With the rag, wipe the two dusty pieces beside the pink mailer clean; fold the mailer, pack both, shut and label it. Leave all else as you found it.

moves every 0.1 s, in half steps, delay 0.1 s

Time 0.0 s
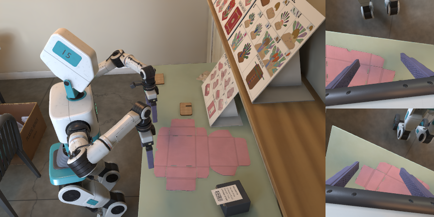C539 R468751479500600500473500596128e416701428 L470761565500600500473500596128e427704626

hold
R500496500 L500496500
R500484500e500484500 L500484500e500484500
R500468500e500468500 L500470500e500468500
R500458500e500458500 L500458500e500460500
R500450500e498454502 L500448500e500456498
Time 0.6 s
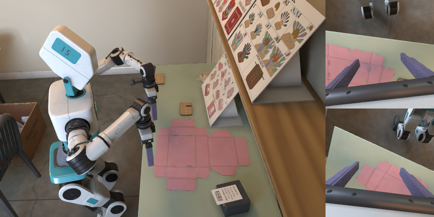C539 R468746479500600500473500596128e416697428 L470755565500600500473500596128e427701625

R500452500e500456502 L500452500e500456498
R500458500e500458500 L500458500e500458500
R500460500e500458500 L500460500e500458500
R500458500e500458500 L500458500e500458500
R500460500e500460500 L500460500e500460500
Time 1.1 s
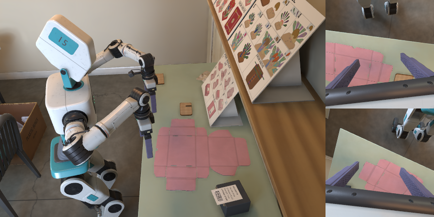C539 R468733479500600500473500596128e415685429 L470742565500600500473500596128e426688625

R500462500e500462500 L500462500e500460500
R500462500e500462500 L500464500e500462500
R500468500e502466498 L500468500e500464502
R500482500e501476496 L500482500e503474504
hold
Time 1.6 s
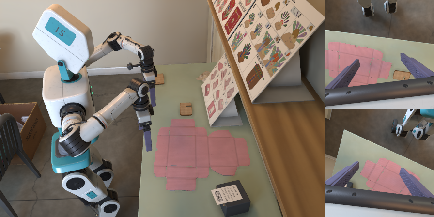C539 R468723479500600500473500596128e416674429 L470733565500600500473500596128e427677625

hold
hold
hold
hold
E508500
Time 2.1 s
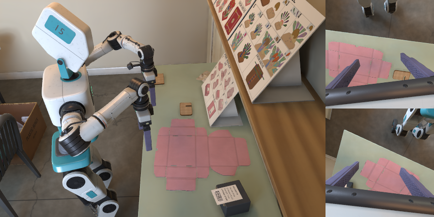C539 R468723479500600500473500596128e416673428 L470733565500600500473500596128e427676626

E531500
E563499
E595499
E617499
E623499
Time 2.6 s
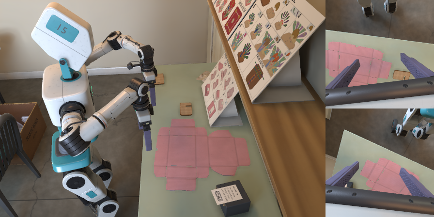C539 R468723479500600500473500596128e416673428 L470733565500600500473500596128e427676626

E612499
E586499
E551500
hold
hold
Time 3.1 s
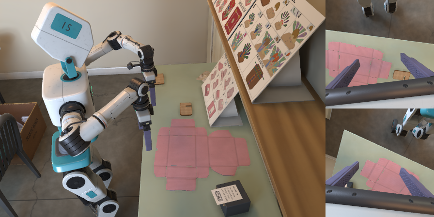C539 R468723479500600500473500596128e416673428 L470733565500600500473500596128e427676626

hold
hold
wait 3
L503500500500500497500
L510500500499498494500
L522502501500494490500
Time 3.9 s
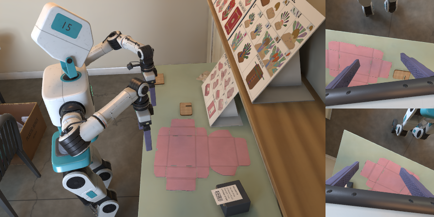C539 R468723479500600500473500596128e416673428 L471733565501600500473501596128e427676626

L533502499499490484500
L542500496496490478500
L552498496494490474500
L564494494491488469500
L570488492490488463500
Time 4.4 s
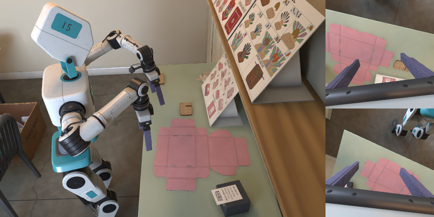C539 R468723479500600500473500596128e416673428 L483733564521598497465510593128e426676627

L573478488488488459500
L574468482483490456500
L574458477480494453500e488490521
L569448469478500452500e488490521
L559436459474506451500e488494523
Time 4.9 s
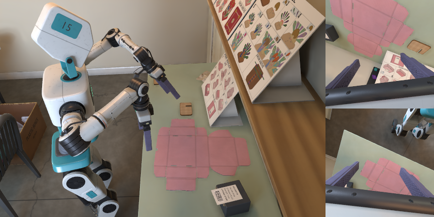C539 R468723479500600500473500596128e416673428 L503724560559580487467539586128e424675632

L543428447471512452500e487494525
L521422436468520455500e487494525
L497422426468530459500e486494527
L468426418470538463500e485496528
L437438410471546469500e485498528
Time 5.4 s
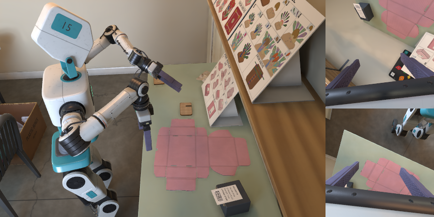C539 R468723479500600500473500596128e416673428 L509704542579541455505569572128e421673638

L405454409475554477500e485498528
L375472417482560484500e483498530
L371472444495562476500e477498535
L401450490513558448500
L427442526525550424500
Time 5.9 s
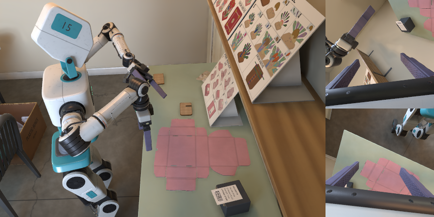C539 R468723479500600500473500596128e416673428 L480692523549516415556570545128e416672647

L422458540535548414500e457500553
L400488539543554410500e458500548
L392522543549556412500
L400548556552556414500
L416568575556554419500e457504536
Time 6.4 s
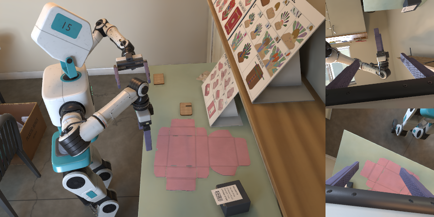C539 R468723479500600500473500596128e416673428 L454689534516525404598488513128e404672661

L436580592559550425500e458508534
L460584607562544431500e458506531
L479582621563540440500e460504528
L494576631564536445500e460504525
L505566637564532452500e462506522
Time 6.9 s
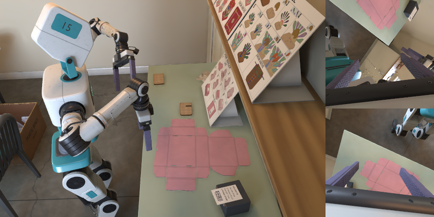C539 R468723479500600500473500596128e416673428 L441712563508569428565441451128e391674670

L512550640561528460500e463506520
L518536639559522466500e468506517
L519524634557516472500e472506514
L515512627554512477500e472504512
L512502617547510482500e473504510
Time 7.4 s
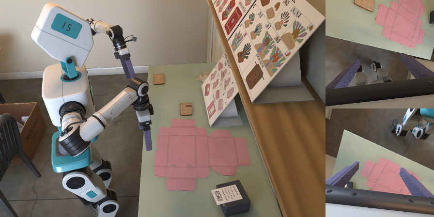C539 R468723479500600500473500596128e416673428 L444723601525593471533464413128e381676677

L508496605542506486500e479506509
L506492591537504490500e483504507
L503490574530502492500e486504505
L502488558524500495500
L500490544518500496500
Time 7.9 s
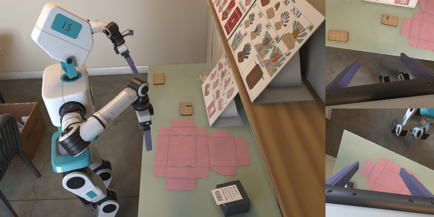C539 R468723479500600500473500596128e416673428 L446722626534594501527491404128e375678679

L499494529512500497500
L501498513506500499500
L500500503
hold
hold
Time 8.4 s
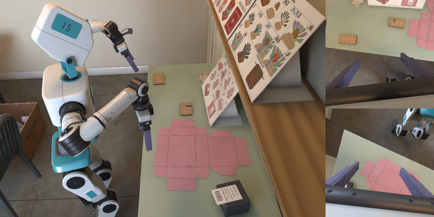C539 R468723479500600500473500596128e416673428 L446721633536593510527500404128e373679680

hold
R500500500500502500500
R500502497501508498500
R499502494503512500500
R500502490503518500500
R501502488504524498500e487508491
R498504489506528499500e483508490
